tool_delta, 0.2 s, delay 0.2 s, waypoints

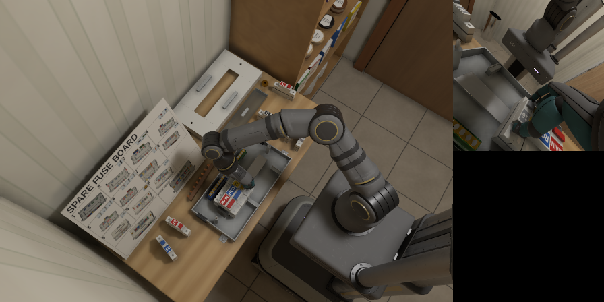R 82 1224 374, 0 100 1, 81 1 -58, 26, tips 13 12 104, 13 64 105, 5 38 53. Base. Camera 1290, 2 93 37, 100 -3 0

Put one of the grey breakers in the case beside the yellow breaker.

R500500496499500499485t500502500i500499500m500500500 B500499500
